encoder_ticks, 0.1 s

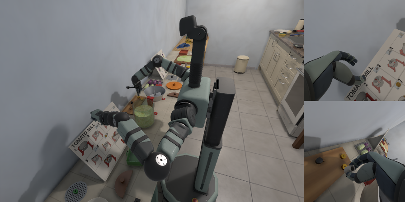R joints 115 11 30 78 68 -9 43, 571 -304 878, 1 0 -100, 25 -97 0, 15, tips 13 25 104, 20 54 105, 5 51 105, -8 36 47. L joints 150 86 51 123 42 11 -69, 517 311 1093, 49 -14 -86, -83 22 -51, 44, tips 13 -11 104, 20 -68 105, 5 -68 105, -8 -34 55. Torso joints 702. Base. Camera 7 771 1629, 31 -76 -57, -94 -34 -5
3355,2177,2385,2930,2823,1947,2541,15,13,25,104,20,54,105,5,51,105,-8,36,47,3759,3025,2624,3452,2531,2177,1261,44,13,-11,104,20,-68,105,5,-68,105,-8,-34,55,702,0,0,2048

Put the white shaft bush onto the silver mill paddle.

3452,2172,2367,2986,2845,1882,2546,0,14,35,102,20,48,104,5,48,104,-8,36,47,3760,3025,2624,3452,2532,2176,1262,44,13,-11,104,20,-68,105,5,-68,105,-8,-34,55,701,0,0,2048
